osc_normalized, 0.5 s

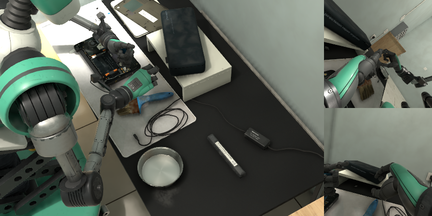R 534 52 146, 57 48 -67, 79 -7 61, 32, tips 15 23 125, 24 70 125, 6 70 125, -10 40 66, -21 39 59. L 477 163 131, -54 -84 5, -84 54 -2, 0, tips 67 -95 80, 23 -42 60, 5 -41 60, -12 -35 47, -29 -43 56. Camera 126 -988 1412, 24 56 -79, 88 -47 -6

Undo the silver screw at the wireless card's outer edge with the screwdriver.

[0.000, 0.000, 0.000, 0.000, 0.000, 0.000, 0.34, 0.000, 0.000, 0.000, 0.000, 0.000, 0.000, 0.000, 0.000, 0.000, 0.000, 0.000, 0.000, 0.000, 0.000, 0.000, -0.044, 0.038, -0.004, 0.004, -0.007, -0.203, 1.00, 0.000, 0.000, 0.000, 0.000, 0.000, 0.000, 0.000, 0.000, 0.000, 0.000, 0.000, 0.000, 0.000, 0.000, 0.000]
